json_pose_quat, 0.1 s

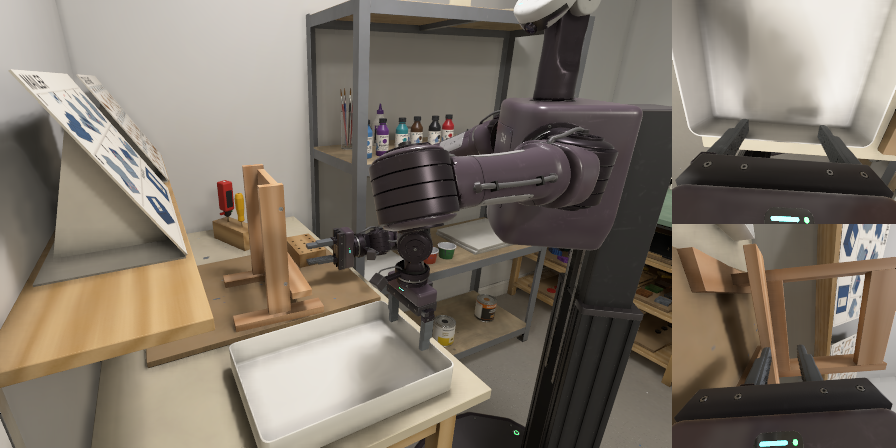R 577 -53 120, 83 56 0, 0 0 100, 36. L 299 153 63, 0 0 -100, 63 -78 0, 100. Base. Camera 294 861 574, 21 -91 -36, -97 -22 -1
{"right": {"position": [0.577, -0.053, 0.120], "rotation": [0.330, 0.332, 0.625, 0.625], "gripper": 0.036}, "left": {"position": [0.299, 0.153, 0.063], "rotation": [0.001, 0.942, 0.335, -0.002], "gripper": 0.100}, "base": [0.000, 0.000, 0.000]}

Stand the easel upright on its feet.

{"left": {"position": [0.300, 0.154, 0.091], "rotation": [-0.002, 0.942, 0.335, 0.000]}}
